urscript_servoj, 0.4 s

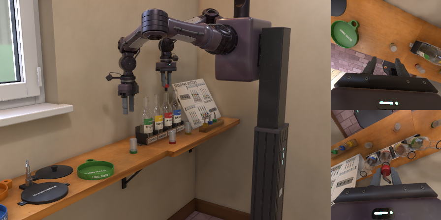R joints 117 12 -115 94 -69 25 9, 479 -22 287, 0 0 -100, 31 95 0, 27. L joints 121 70 -132 109 -75 5 -39, 424 368 212, 0 0 -100, 26 -97 0, 54. Torso joints 800. Base. Camera -502 1476 496, 54 -82 -19, -84 -55 0
servoj([2.0445, 0.2148, -2.0082, 1.6436, -1.2088, 0.4308, 0.1527]) # right
rq_move(192) # right
servoj([2.1186, 1.2223, -2.3098, 1.9093, -1.3013, 0.0958, -0.6727]) # left
rq_move(131) # left
set_torso([0.800])
set_base([0.000, 0.000, 0.0000])

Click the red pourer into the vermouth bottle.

servoj([2.0338, 0.2147, -2.0123, 1.6445, -1.2029, 0.4198, 0.1542]) # right
rq_move(255) # right
set_base([0.000, 0.000, -0.0001])
